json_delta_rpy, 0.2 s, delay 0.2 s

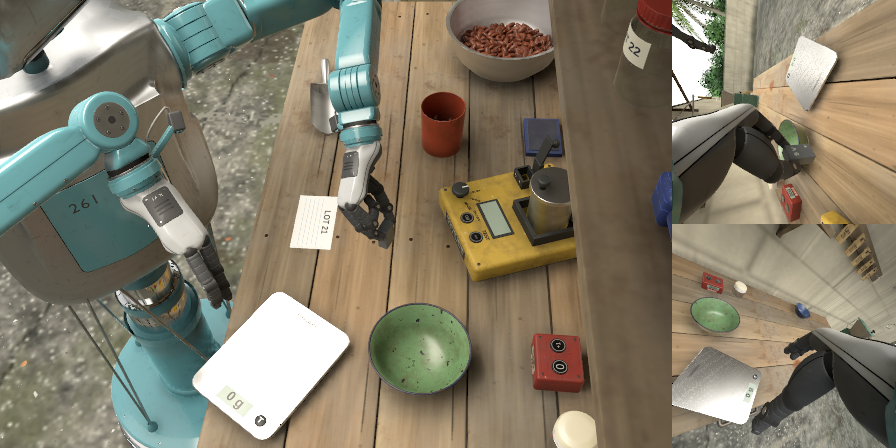R 409 24 278, 0 0 -100, 100 0 0, 96, tips 15 -12 123, 21 106 124, 4 106 125. L 433 316 140, 52 21 -83, -38 92 0, 11, tips 15 -27 124, 15 -62 125, 7 -45 62. Camera 966 -101 999, -53 33 -78, 61 79 -8

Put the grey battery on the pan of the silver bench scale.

{"left": {"position": {"x": 2.0, "y": -47.9, "z": -0.7}, "rotation": {"roll": -0.1, "pitch": -0.2, "yaw": -6.5}, "grip": 0.00}}
